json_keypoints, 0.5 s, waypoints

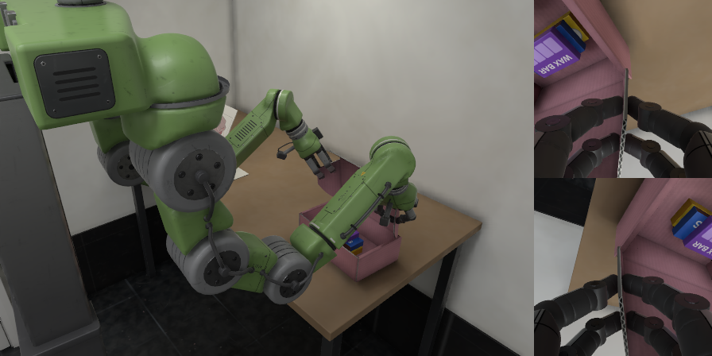R 642 -136 965, 51 24 -82, -49 87 -4, 0, tips 18 -7 146, 18 5 146, -18 7 146, -18 -5 146. L 642 128 965, 51 -25 -82, 50 87 5, 0, tips 18 7 146, 18 -5 145, -18 -8 146, -18 5 145. Base. Camera -99 -679 1541, 48 73 -49, 83 -55 0
{"right": {"points": [580.3, -165.4, 1063.7, 646.7, -144.8, 965.4, 636.9, -127.3, 964.5], "thumb": [17.9, -7.5, 145.7], "index": [18.4, 5.0, 145.6], "middle": [-18.4, 7.5, 146.1], "ring": [-18.4, -5.3, 145.5]}, "left": {"points": [580.6, 157.4, 1063.4, 646.8, 136.2, 965.1, 636.8, 118.9, 964.2], "thumb": [18.1, 7.1, 146.5], "index": [18.4, -5.4, 145.2], "middle": [-18.4, -7.6, 146.2], "ring": [-18.4, 5.2, 145.4]}, "base": [0.0, 0.0, 0.000]}

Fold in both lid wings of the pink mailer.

{"right": {"points": [556.5, -116.8, 1054.7, 633.9, -125.5, 962.8, 633.3, -105.5, 962.6], "thumb": [18.0, 13.7, 133.3], "index": [18.4, -22.7, 127.9], "middle": [-18.4, -23.5, 126.0], "ring": [-18.4, 21.9, 128.5]}, "left": {"points": [556.3, 109.7, 1054.3, 633.8, 117.0, 962.5, 633.1, 97.0, 962.5], "thumb": [18.1, -16.7, 133.5], "index": [18.4, 24.0, 126.9], "middle": [-18.4, 22.7, 126.5], "ring": [-18.4, -22.0, 127.9]}, "base": [-0.1, 0.0, 0.000]}
